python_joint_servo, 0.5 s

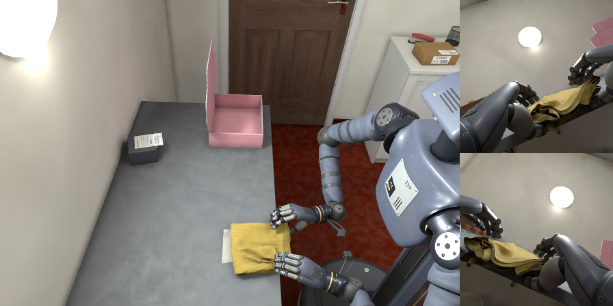R joints 28 39 -96 115 -76 -76 118, 421 -51 825, 81 32 -50, 53 -3 85, 52, tips 15 14 124, 21 80 125, 4 81 125, -13 81 122, -28 83 109. L joints 27 46 -93 116 -79 -68 124, 421 70 824, 77 -40 -50, -53 3 -85, 52, tips 15 -13 125, 21 -80 125, 4 -80 126, -12 -81 122, -27 -83 109. Torso joints 665. Base. Camera 602 635 1879, -1 -71 -70, -100 0 1
right.servo_j([0.484, 0.688, -1.667, 2.009, -1.320, -1.332, 2.063])
right.gripper.move(0.052)
right.move_thumb(0.015, 0.014, 0.124)
right.move_index(0.021, 0.080, 0.125)
right.move_middle(0.004, 0.081, 0.125)
right.move_ring(-0.013, 0.081, 0.122)
right.move_little(-0.028, 0.083, 0.109)
left.servo_j([0.466, 0.802, -1.623, 2.028, -1.386, -1.180, 2.169])
left.gripper.move(0.052)
left.move_thumb(0.015, -0.013, 0.125)
left.move_index(0.021, -0.080, 0.125)
left.move_middle(0.004, -0.080, 0.126)
left.move_ring(-0.012, -0.081, 0.122)
left.move_little(-0.027, -0.083, 0.109)
torso.move(0.665)
base.move(0.000, 0.000, 0.000)

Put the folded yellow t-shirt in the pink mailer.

right.servo_j([0.480, 0.691, -1.669, 2.019, -1.346, -1.342, 2.056])
right.gripper.move(0.050)
right.move_index(0.021, 0.079, 0.125)
right.move_middle(0.004, 0.079, 0.125)
right.move_ring(-0.013, 0.079, 0.122)
right.move_little(-0.028, 0.082, 0.109)
left.servo_j([0.449, 0.810, -1.629, 2.053, -1.420, -1.202, 2.151])
left.gripper.move(0.050)
left.move_thumb(0.015, -0.015, 0.125)
left.move_index(0.021, -0.079, 0.126)
left.move_middle(0.004, -0.079, 0.126)
left.move_ring(-0.012, -0.080, 0.122)
left.move_little(-0.027, -0.082, 0.109)
